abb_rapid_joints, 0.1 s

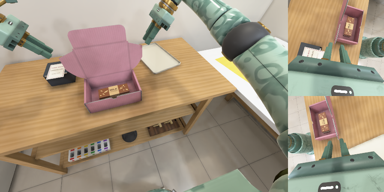R joints 100 25 -59 44 139 -119 -26, 676 -186 220, 0 57 -82, 100 -2 -1, 24. L joints 102 26 -64 44 142 -115 -29, 678 194 225, 3 -57 -82, -100 -3 -1, 24. Torso joints 218. Base. Camera 193 -23 466, 60 -19 -78, -30 -96 0
T_ROB_R: MoveAbsJ [100.4,24.5,-58.6,44.0,139.3,-119.1,-26.0], vmax, fine, tool0;
T_ROB_R: g_MoveTo 24.1;
T_ROB_L: MoveAbsJ [102.5,26.4,-64.0,44.4,142.0,-115.4,-29.1], vmax, fine, tool0;
T_ROB_L: g_MoveTo 23.9;
Set_torso [218.4];
Set_base [0.0,0.0,0.0];

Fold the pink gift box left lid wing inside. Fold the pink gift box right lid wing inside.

T_ROB_R: MoveAbsJ [100.9,21.7,-58.6,38.7,139.2,-120.2,-28.5], vmax, fine, tool0;
T_ROB_L: MoveAbsJ [101.5,26.5,-63.9,45.4,140.8,-113.8,-29.1], vmax, fine, tool0;
Set_base [0.0,-0.1,0.0];
